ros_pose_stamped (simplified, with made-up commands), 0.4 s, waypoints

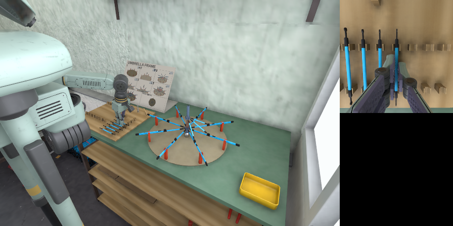R 571 159 32, 1 21 -98, 100 0 1, 3. Base. Camera 25 -530 562, 73 48 -50, 54 -84 -1
pose: {position: {x: 0.5712, y: 0.1588, z: 0.0319}, orientation: {x: -0.702, y: -0.705, z: -0.076, w: 0.071}}
gripper: {position: 0.0033}
base: {forward: 0.0000, left: 0.0000, turn_left: 0.000}

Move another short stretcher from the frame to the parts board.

pose: {position: {x: 0.5714, y: 0.1587, z: 0.0329}, orientation: {x: -0.702, y: -0.704, z: -0.076, w: 0.071}}
gripper: {position: 0.0154}
base: {forward: -0.0001, left: 0.0000, turn_left: 0.000}
